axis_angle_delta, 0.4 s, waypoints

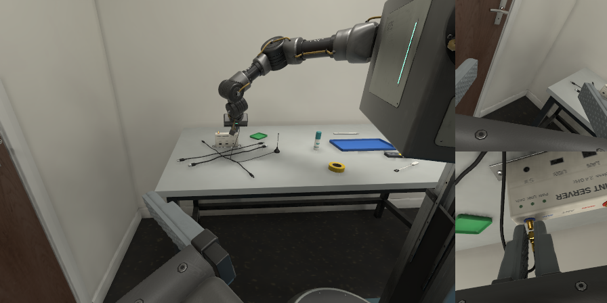R 605 -454 896, 25 -66 -71, 93 36 -1, 8. L 414 483 1109, 86 -50 -7, -48 -85 19, 110. Camera 282 544 1232, 31 -86 -40, -94 -34 -1

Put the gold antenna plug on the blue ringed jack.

right position: 0.0 0.0 -0.2; rotation: -0.33 0.89 0.32 0.1; gripper: 0.0
left position: 0.0 0.0 0.0
